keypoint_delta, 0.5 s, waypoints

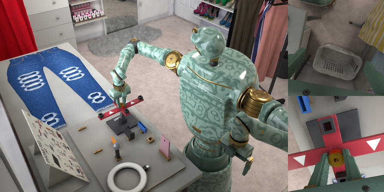R -155 977 1181, 0 100 1, -82 0 -57, 27. L 328 858 665, 0 100 0, 66 0 -75, 110. Base. Camera 1144, -1 61 79, 100 2 0

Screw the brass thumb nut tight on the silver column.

R500500500470500533528500465 L500500500 B500500500
